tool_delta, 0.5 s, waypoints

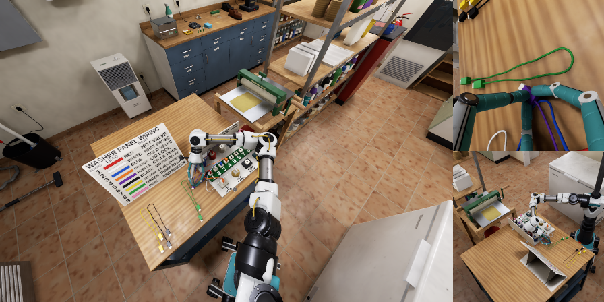R -193 886 352, -12 75 -65, 13 66 74, 7, tips 0 -5 198, 12 4 199, -12 4 199. Base. Head -71 56. Camera 902, 0 83 56, 100 0 0

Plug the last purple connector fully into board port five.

R481459394497508452499t500512496i479491492m521491492 B500500500
